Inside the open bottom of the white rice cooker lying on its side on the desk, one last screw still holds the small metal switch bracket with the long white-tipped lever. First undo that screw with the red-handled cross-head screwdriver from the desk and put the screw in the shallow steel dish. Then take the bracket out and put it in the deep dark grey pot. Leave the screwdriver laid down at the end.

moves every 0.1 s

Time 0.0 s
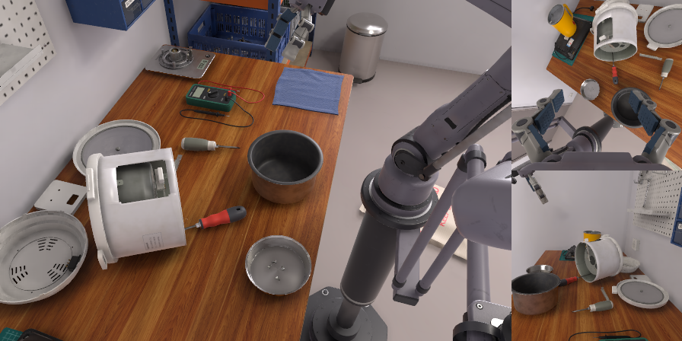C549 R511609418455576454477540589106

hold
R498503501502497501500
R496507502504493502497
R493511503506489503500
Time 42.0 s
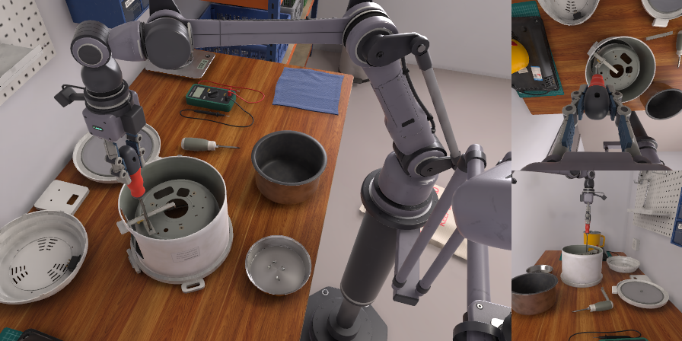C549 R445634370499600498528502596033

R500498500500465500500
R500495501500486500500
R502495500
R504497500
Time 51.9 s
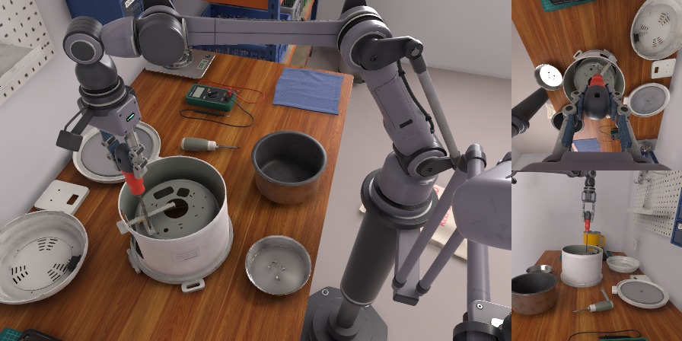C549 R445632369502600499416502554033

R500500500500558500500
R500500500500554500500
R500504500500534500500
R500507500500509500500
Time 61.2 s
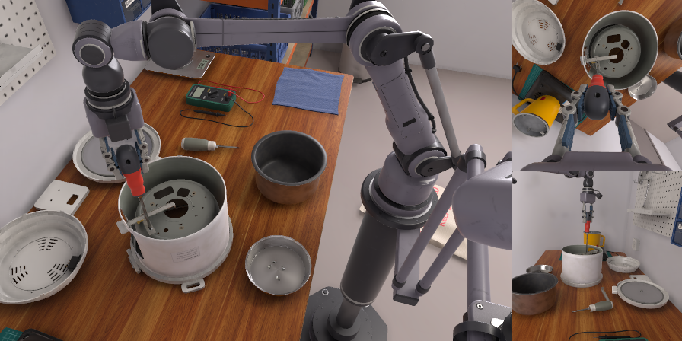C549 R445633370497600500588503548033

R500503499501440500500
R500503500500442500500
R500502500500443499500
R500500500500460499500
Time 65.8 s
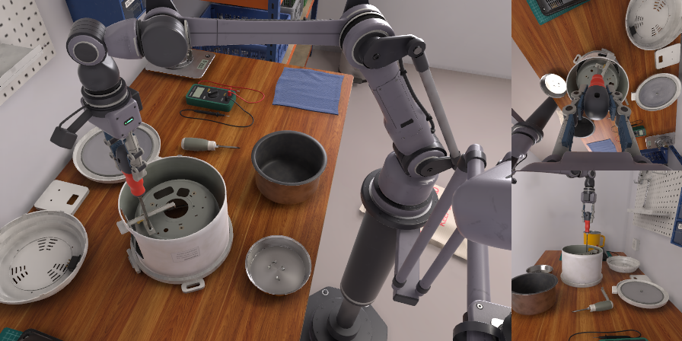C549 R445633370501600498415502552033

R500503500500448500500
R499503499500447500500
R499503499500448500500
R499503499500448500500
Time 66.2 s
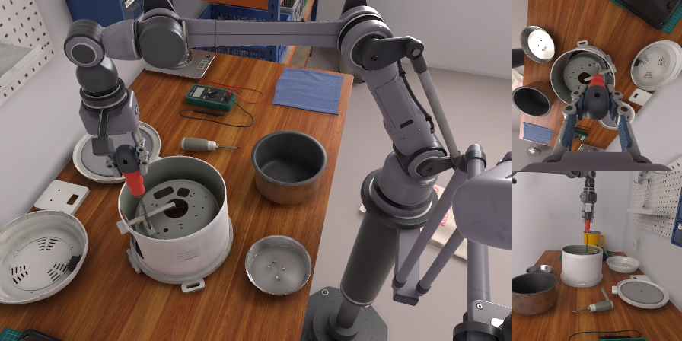C549 R445633370502600500402502480033

R500503500500448500500
R500503500500448500500
R500503500500449500500
R500503499500466499500
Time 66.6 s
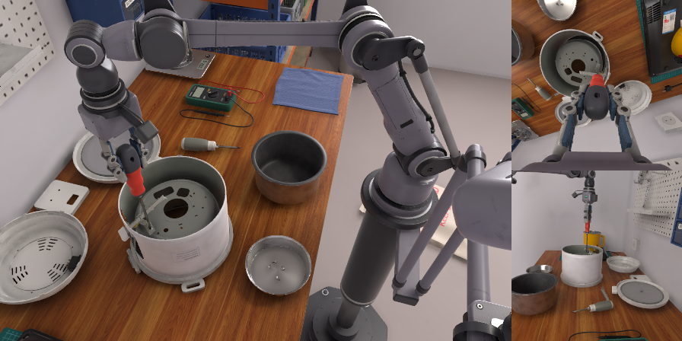C549 R445633370501600501442502419033

R500503499500486499500
hold
hold
hold
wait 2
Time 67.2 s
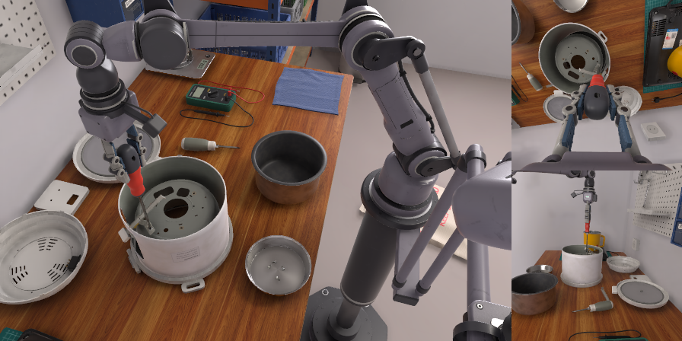C549 R445633370501600501452502412033

R500503499500516499500
R500503499500533499500
R500503500500539499500
R500502500500537499500
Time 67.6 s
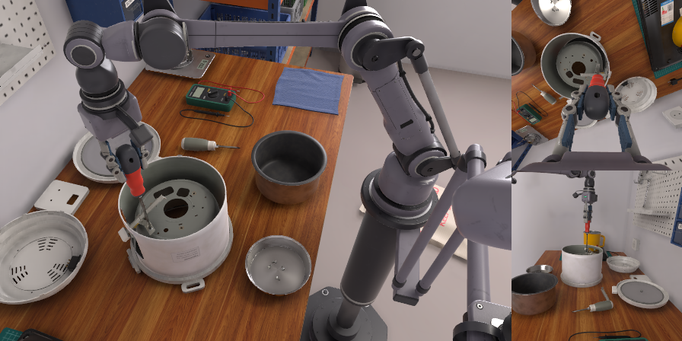C549 R445633369502600501423502437033

R500499500500524499500
R499495499500510499500
R493495497500505500500
R488498496500507500500
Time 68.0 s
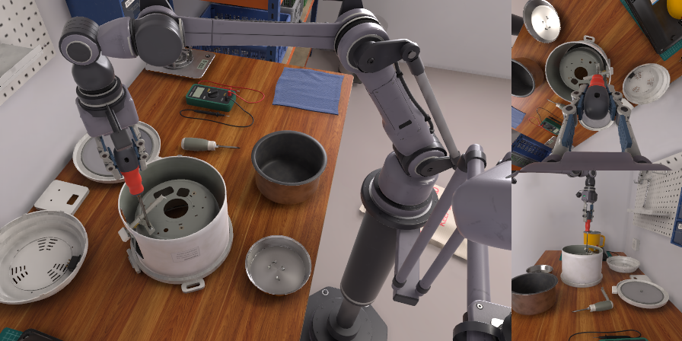C549 R444632369502600500410502457033

R485504496500509500500
R486507497500509500500
R490505500500509500500
R494501504500509501500
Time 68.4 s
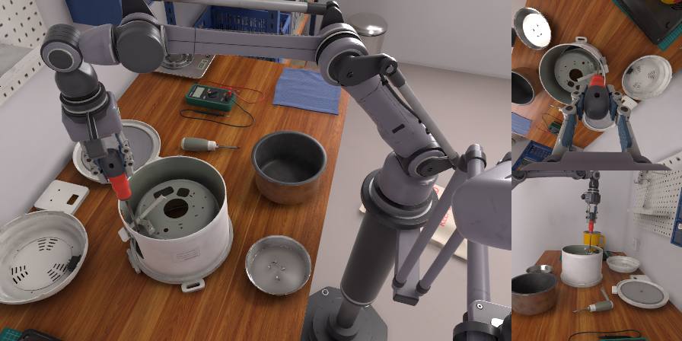C549 R438634368503600500405503469033

R496500507500509501500
R497500508500509500500
R498500509500509500500
R499499509500509500500
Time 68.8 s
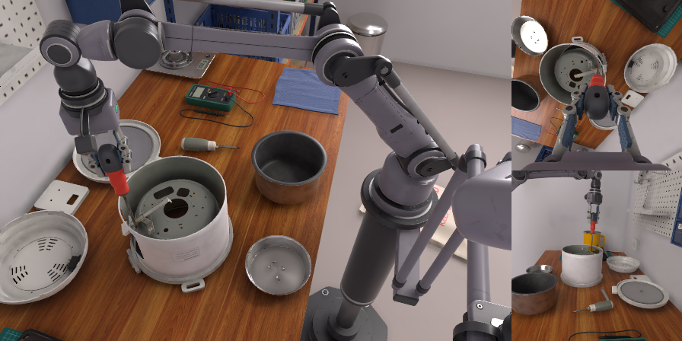C549 R437634371502600500402502482033

R501499508500509500500
R503500509501509500500
R504500508501509500500
R505500507501509500500
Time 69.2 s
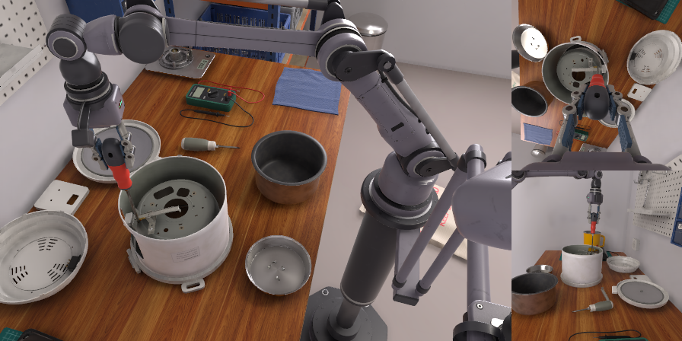C549 R438634375502600499400502496033

R506499506500509500500
R507499505500509500500
R507500505500509500500
R507500504500509500500
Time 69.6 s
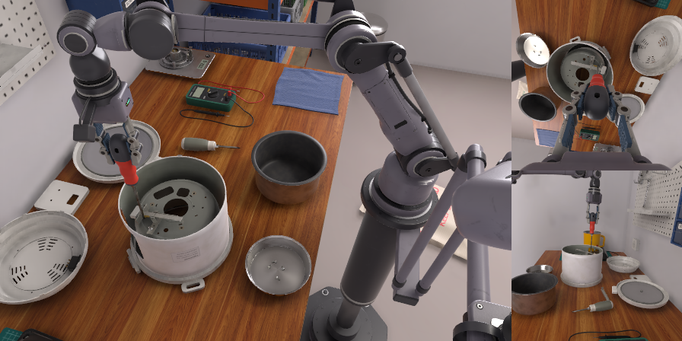C549 R441634377502600499400502510033

R508499503500509499500
R508499502500509499500
R508500502500509500500
R507500501500509500500
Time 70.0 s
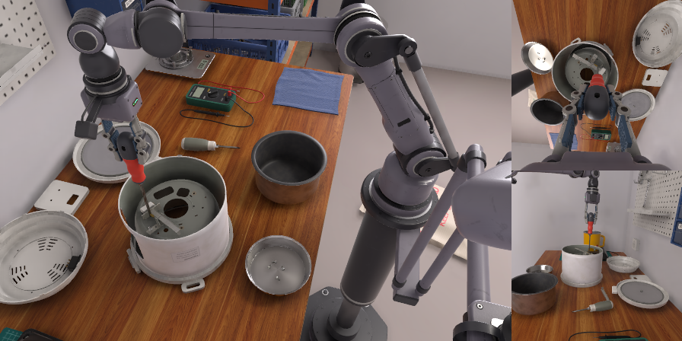C549 R444634378502600499403502523033

R501499498500510500500
R496497495500510500500
R496495489500509500500
R500494484500508500500
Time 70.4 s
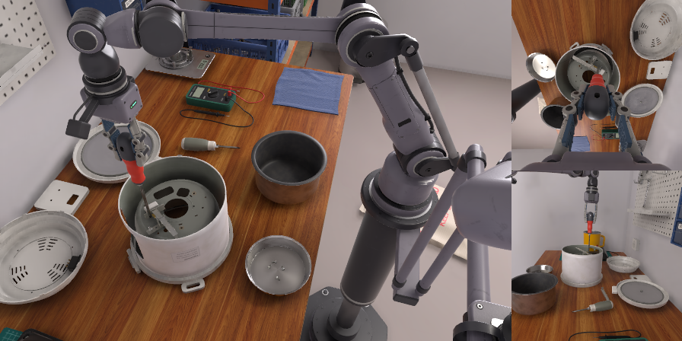C549 R444633376502600499407502537033

R503496483500505500500
R505497488
R504499493
hold
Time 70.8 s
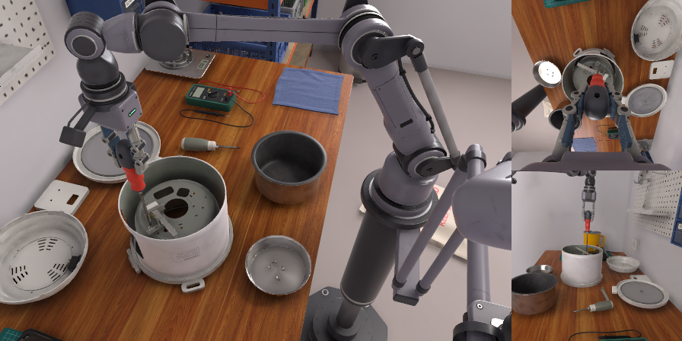C549 R445632371502600499409502541033

hold
hold
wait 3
R499500498
R499501497
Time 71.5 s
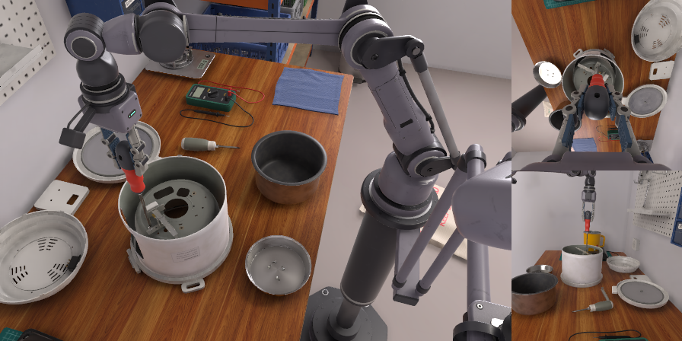C549 R445632370502600499409502541033

R499504497
R500507499500497500500
R500505500500479500500
R500502500500459500500
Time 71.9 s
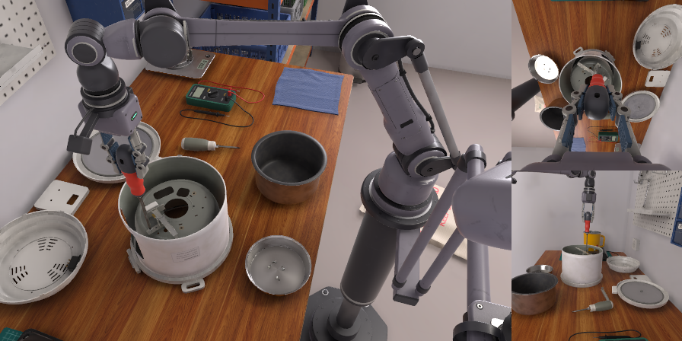C549 R445633370502600499402502521033

R500502500500450500500
R500502500500449500500
R500502500500448500500
R500502499500447500500
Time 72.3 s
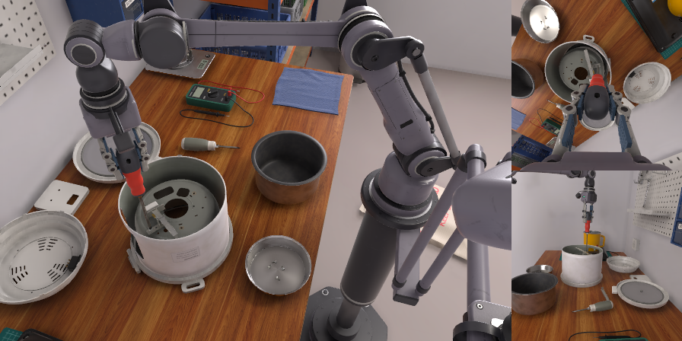C549 R445633370501600501415502448033

R500502499500447500500
R500502499500448500500
R500502500500447500500
R500502500500448500500
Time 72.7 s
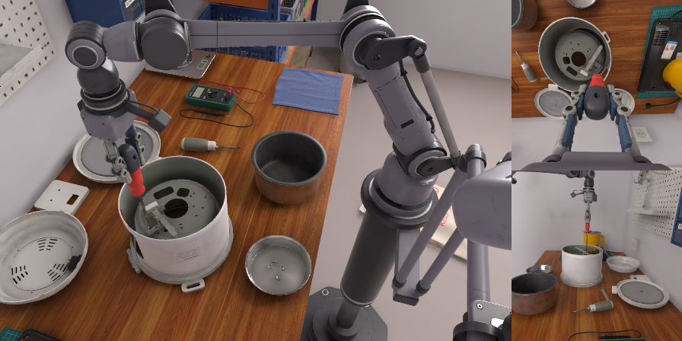C549 R445633370500600502475502403033

R500502500500447500500
R500502499500451500500
R500500499500469500500
R500499499
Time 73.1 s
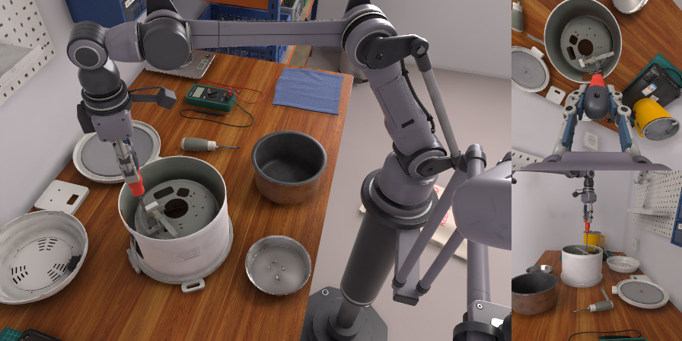C549 R445633369499600502530502405033

R500497500
R500495500500499499500
R499496500
R497498499500500500500
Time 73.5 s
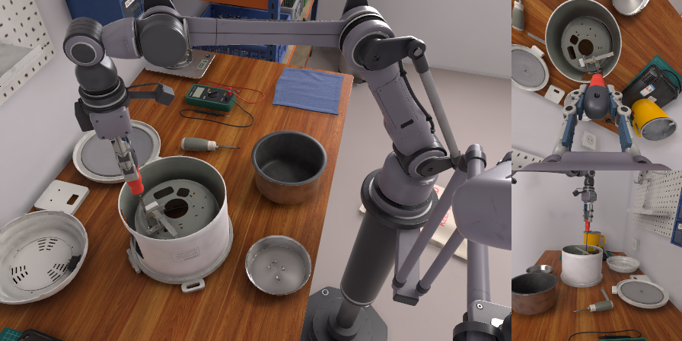C549 R445632369500600502531502405033

hold
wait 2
R500499500
hold
hold
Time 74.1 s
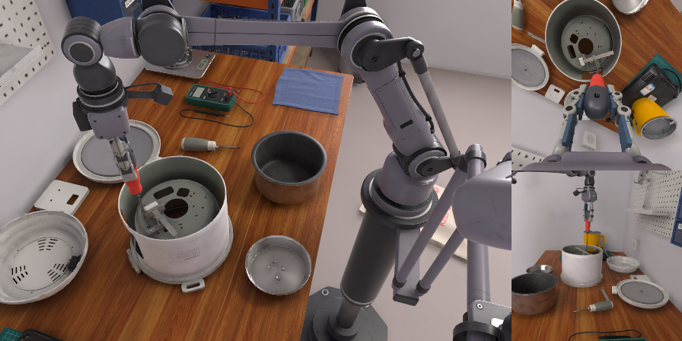C549 R444631369500600502530502405033

hold
R504486502498500502500
R508473502496500506500
R513471495495500511500
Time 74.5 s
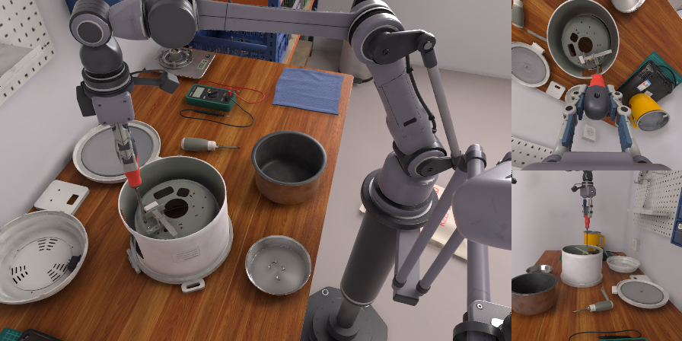C549 R446624369494600498530500405033

R517475487495500515500
R519485486495500517500
R520496488494500517500
R521507490494500517500
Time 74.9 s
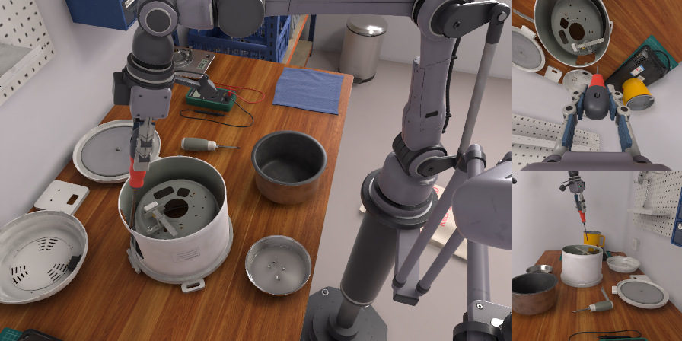C549 R455620364469595490531500405033

R520516488495500516500
R513527481496500514500
R506536475496500511500
R500542471497500508500
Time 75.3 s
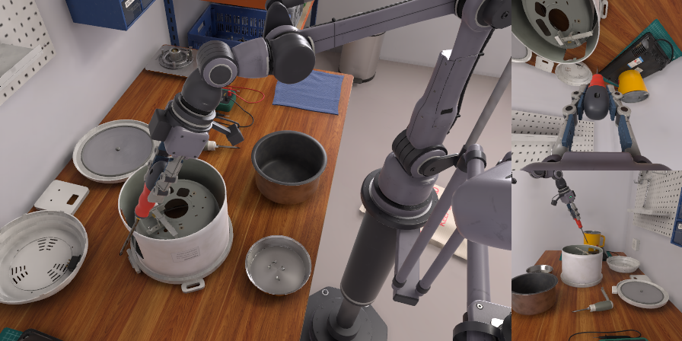C549 R460633355451586485530500405033

R497543470498500506500
R495543469498500505500
R495543470498500505500
R495543470498500506500
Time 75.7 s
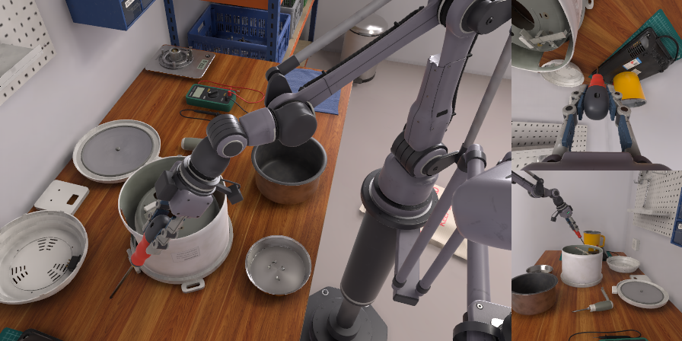C549 R457652342444581482530500405033

R496543471498500505500
R497540476498500504500
R497539481499499503500
R499535489
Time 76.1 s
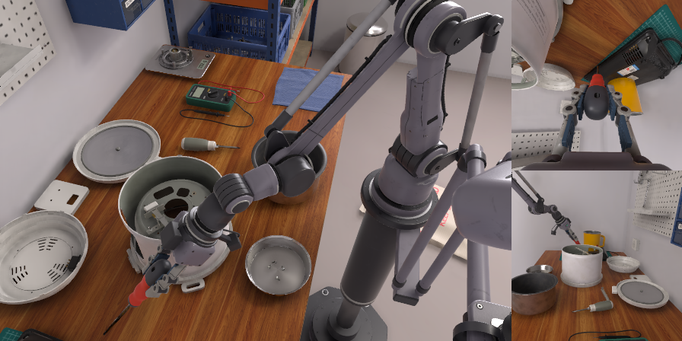C549 R456670332439577480531500405033

R501531496
R510529500501500497500
R518529502502500494500
R524531505503500491500
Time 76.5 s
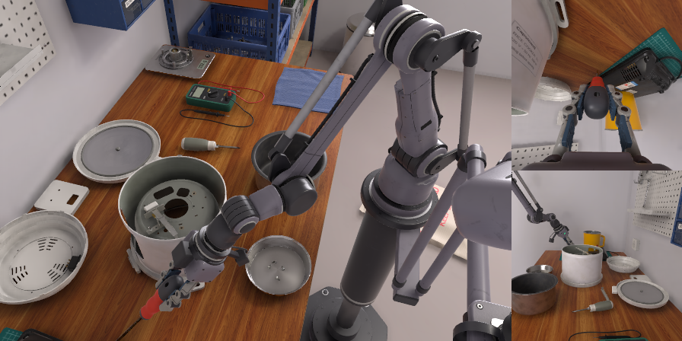C549 R461682333442580482531500405033

R527534508504500487500
R525536507504500485500
R521538507505500484500
R517540506505500484500
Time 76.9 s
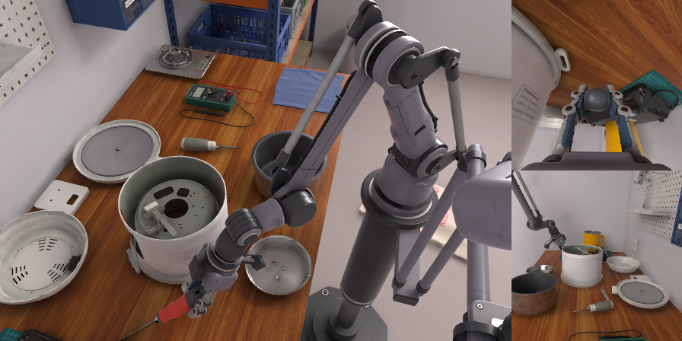C549 R471698336460591487531500405033

R514541505505500485500
R509535503504500488500
R505526501503500490500
R503514501502500494500
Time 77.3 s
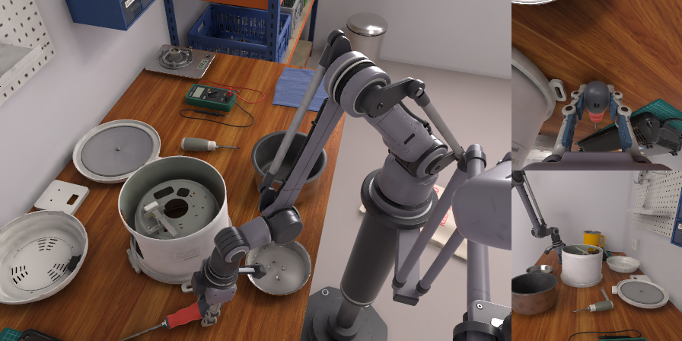C549 R474712337475596491531500405033

R501504501501500498516
R500500500
hold
hold
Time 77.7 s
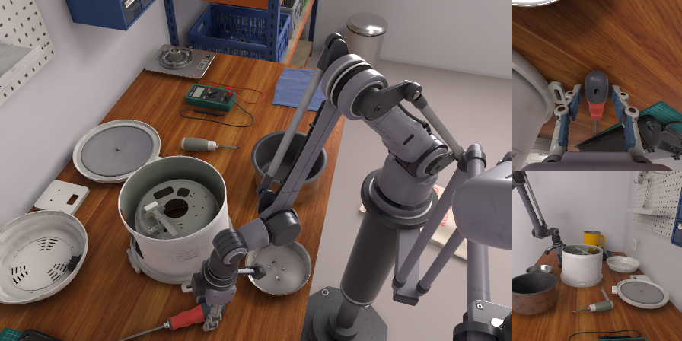C549 R475712337475597492531500405050

hold
hold
R503487501500500500504
R506472502
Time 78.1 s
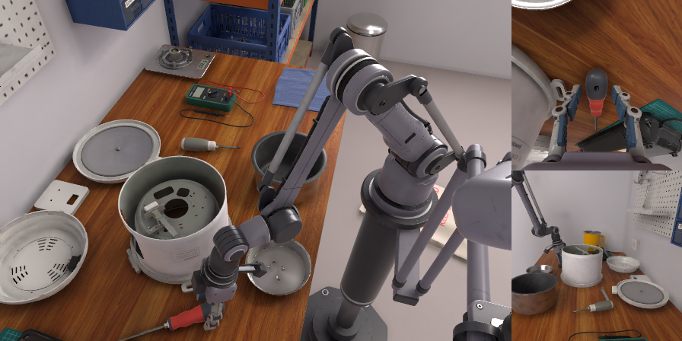C549 R475708337475597492531500405054

R505462503501496499500
R503456504502491497495
R500454505503487496500
R497454505503485497494
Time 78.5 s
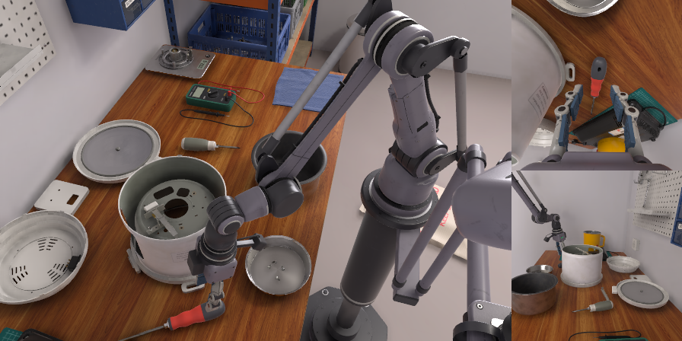C549 R476690339481598492544501410046

R495455505503484497500
R494456505503483496496
R492458507504483496500
R488462511504484496494
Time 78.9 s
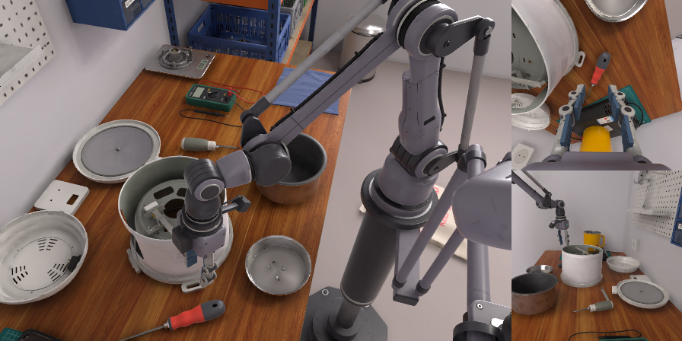C549 R474671342488599494564503424038

R480472519504484496500
R472483527503484496495
R466493533503486497500
R463499535503488497495
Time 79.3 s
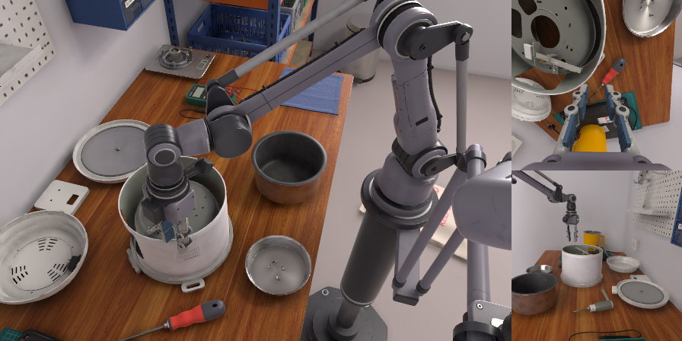C549 R461665353495600496580501439026

R463502535503489497500
R464502535502489498496
R470502530502490498500
R477502522502493499500
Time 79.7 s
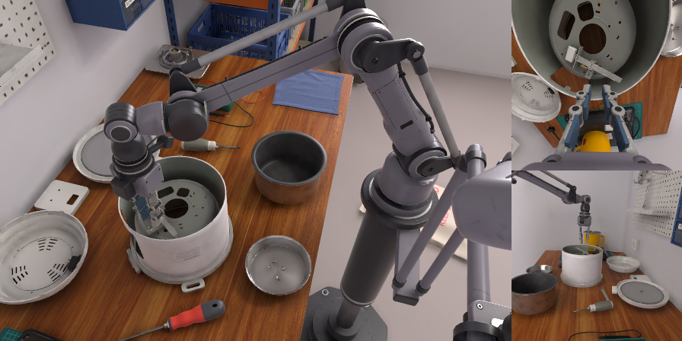C549 R447665367500600499588499452020

R487501512501496500500
R495500505501498500500
R499500501
hold
hold
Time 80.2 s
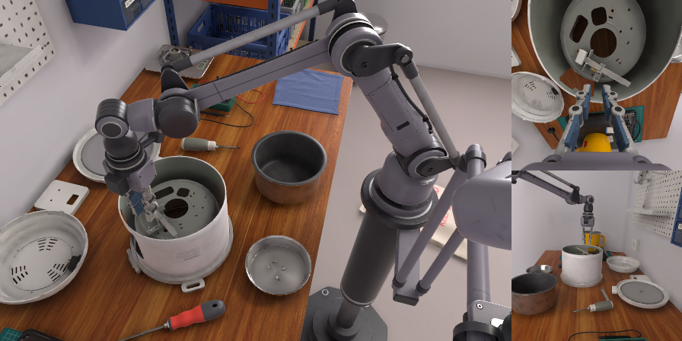C549 R445666369500600500589500455020

R500513500
R499526500500499500500
R499531500
R499528500500499501497
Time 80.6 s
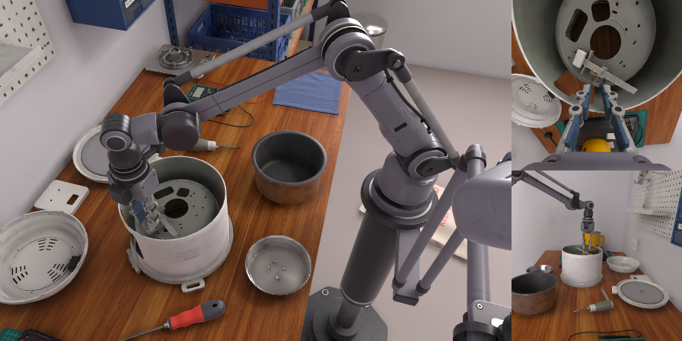C549 R445674369500600500590500456020

R499522500
R500515500500499500500
R500507500
hold
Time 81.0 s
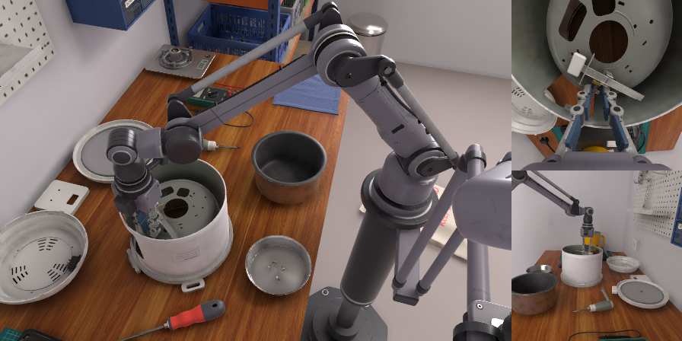C549 R444681369500600500590500457017

hold
R500500500
R500498500500500500490
hold
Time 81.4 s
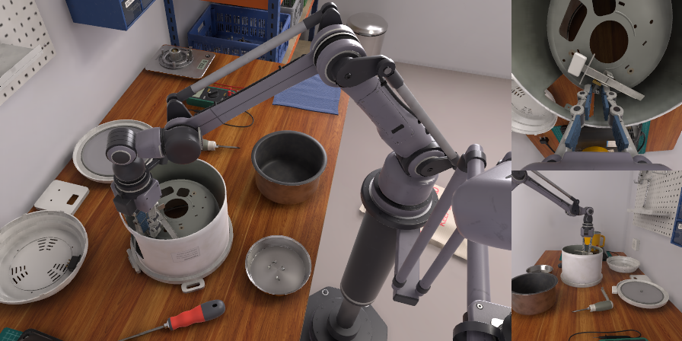C549 R444681369500600500590500457012

hold
R500499501
hold
hold
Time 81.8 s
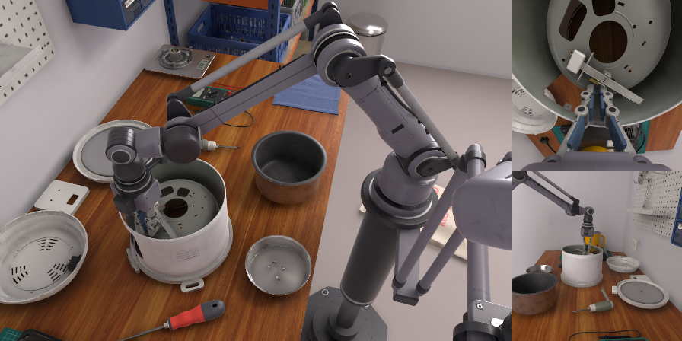C549 R444681369500600500590500457007

hold
hold
hold
R500498500
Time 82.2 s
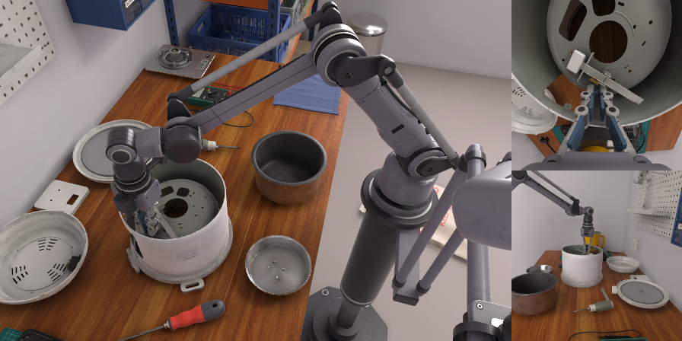C549 R444681369500600500590500457007

hold
hold
hold
R500494500
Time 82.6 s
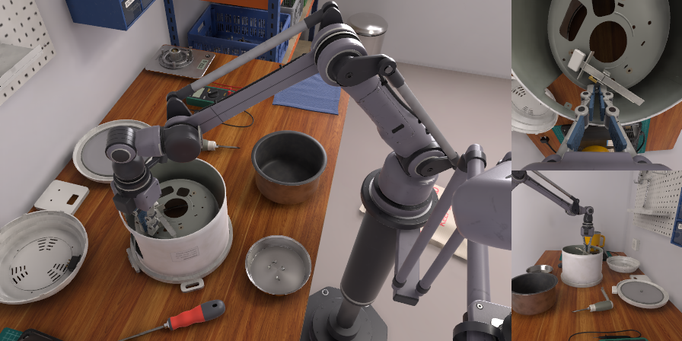C549 R444680369500600500590500457007

R500486500
R500474500
R503466500500501500500
R517468498499505501500
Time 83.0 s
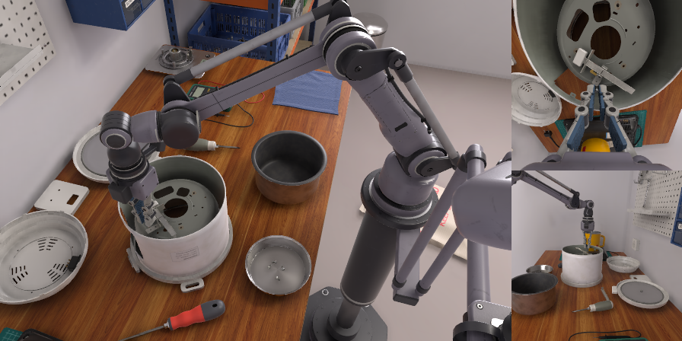C549 R445670369500600500590500456007

R532477496499509501500
R544488495498513502500
R550496495498515502500
R553499495498516502500
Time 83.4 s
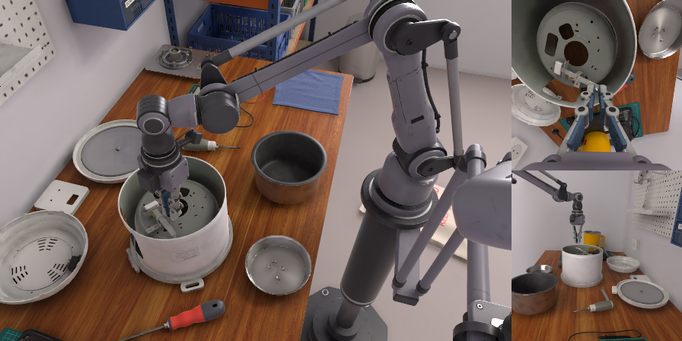C549 R462664368497600498581502441007

R554500495498516501500
R553501494498515501500
R552504494498515502500
R547516495498514501500
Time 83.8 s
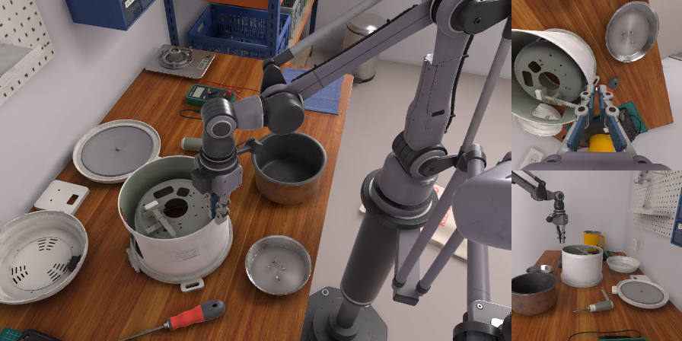C549 R485664365493600496565502424007

R542529496498512501500
R537537496498511501500
R535540496499510501500
R534541496499510500500
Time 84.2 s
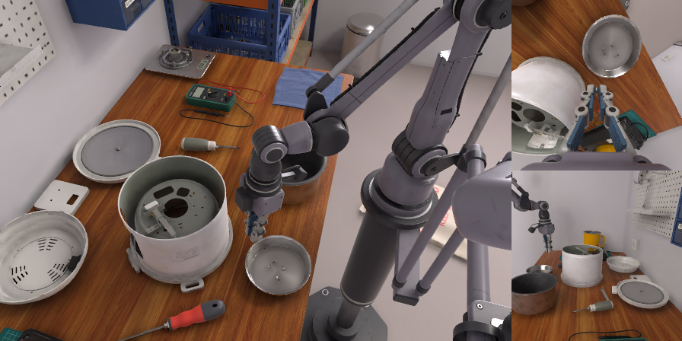C549 R502679364489599495551501414007

R534540497499510500500
R529534498499508500500
R522526498499506500500
R513515498499504500500
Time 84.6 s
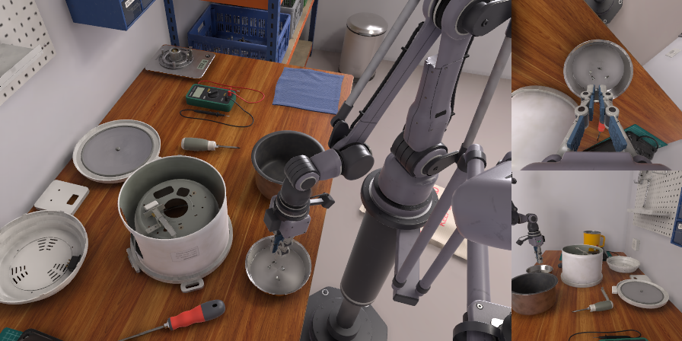C549 R514694363488599495540501408007

R506506499
hold
hold
hold
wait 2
